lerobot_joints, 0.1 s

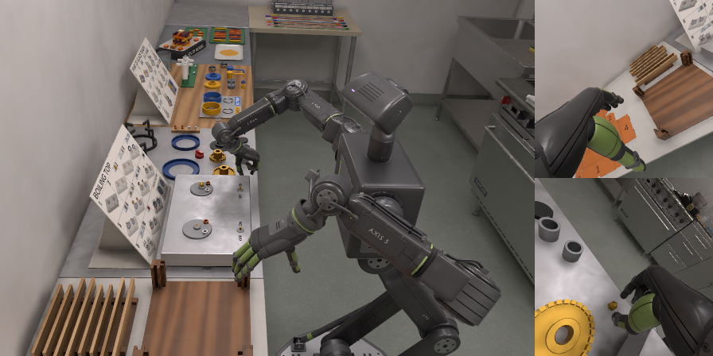R joints 105 66 -127 91 -84 104 -1, 350 -471 38, -1 1 -100, -92 -39 0, 15, tips 15 26 125, 15 67 125, 6 44 74, -10 40 66, -21 39 60. L joints 34 111 3 120 109 -80 29, 333 374 354, 0 0 -100, -100 0 0, 96, tips 15 12 123, 21 -106 124, 4 -106 125, -13 -107 122, -28 -104 102. Torso joints 404. Base. Camera 410 1112 1060, -7 -83 -55, -100 5 5
{"right_j1.pos": 104.6, "right_j2.pos": 65.8, "right_j3.pos": -126.6, "right_j4.pos": 91.2, "right_j5.pos": -84.0, "right_j6.pos": 103.8, "right_j7.pos": -0.7, "right_grip.pos": 15, "right_thumb_x.pos": 14.8, "right_thumb_y.pos": 25.9, "right_thumb_z.pos": 124.7, "right_index_x.pos": 15.1, "right_index_y.pos": 67.3, "right_index_z.pos": 125.3, "right_middle_x.pos": 5.9, "right_middle_y.pos": 43.8, "right_middle_z.pos": 74.0, "right_ring_x.pos": -9.6, "right_ring_y.pos": 40.1, "right_ring_z.pos": 65.8, "right_little_x.pos": -21.4, "right_little_y.pos": 39.1, "right_little_z.pos": 59.9, "left_j1.pos": 34.4, "left_j2.pos": 111.1, "left_j3.pos": 3.0, "left_j4.pos": 120.1, "left_j5.pos": 108.6, "left_j6.pos": -79.7, "left_j7.pos": 29.5, "left_grip.pos": 100, "left_thumb_x.pos": 15.0, "left_thumb_y.pos": 12.0, "left_thumb_z.pos": 123.1, "left_index_x.pos": 21.1, "left_index_y.pos": -105.7, "left_index_z.pos": 124.2, "left_middle_x.pos": 4.0, "left_middle_y.pos": -106.2, "left_middle_z.pos": 125.3, "left_ring_x.pos": -12.6, "left_ring_y.pos": -106.9, "left_ring_z.pos": 121.5, "left_little_x.pos": -28.2, "left_little_y.pos": -104.4, "left_little_z.pos": 102.2, "t1.pos": 404.3, "forward.pos": 0.0, "left.pos": 0.0, "turn_left.pos": 0.0}

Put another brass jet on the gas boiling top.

{"right_j1.pos": 103.2, "right_j2.pos": 65.7, "right_j3.pos": -126.8, "right_j4.pos": 90.3, "right_j5.pos": -84.0, "right_j6.pos": 102.6, "right_j7.pos": -0.1, "right_grip.pos": 16, "right_thumb_x.pos": 14.7, "right_thumb_y.pos": 26.0, "right_thumb_z.pos": 124.7, "right_index_x.pos": 14.3, "right_index_y.pos": 67.3, "right_index_z.pos": 125.3, "right_middle_x.pos": 5.8, "right_middle_y.pos": 43.7, "right_middle_z.pos": 74.0, "right_ring_x.pos": -9.6, "right_ring_y.pos": 40.0, "right_ring_z.pos": 65.7, "right_little_x.pos": -21.0, "right_little_y.pos": 39.5, "right_little_z.pos": 59.8, "left_j1.pos": 34.3, "left_j2.pos": 111.1, "left_j3.pos": 3.0, "left_j4.pos": 120.1, "left_j5.pos": 108.6, "left_j6.pos": -79.7, "left_j7.pos": 29.5, "left_grip.pos": 100, "left_thumb_x.pos": 15.0, "left_thumb_y.pos": 12.0, "left_thumb_z.pos": 123.1, "left_index_x.pos": 21.1, "left_index_y.pos": -105.7, "left_index_z.pos": 124.2, "left_middle_x.pos": 4.0, "left_middle_y.pos": -106.2, "left_middle_z.pos": 125.3, "left_ring_x.pos": -12.6, "left_ring_y.pos": -106.9, "left_ring_z.pos": 121.5, "left_little_x.pos": -28.2, "left_little_y.pos": -104.4, "left_little_z.pos": 102.2, "t1.pos": 404.3, "forward.pos": 0.0, "left.pos": 0.1, "turn_left.pos": 0.0}
